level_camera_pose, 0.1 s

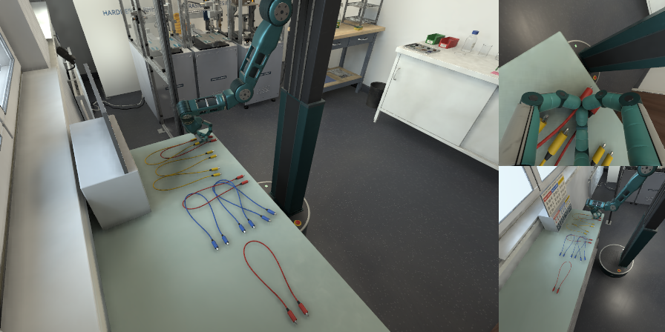R -199 779 1151, 53 81 26, 75 -30 -60, 5, tips 0 -11 136, 9 5 135, -10 6 136. Base. Camera 792, 1 64 76, 100 -2 0
R450695538553581526575470440005t500500500i500500500m500500500 B500500500

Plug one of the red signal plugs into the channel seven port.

R450692537553581526575471440000t500510492i488493490m512493488
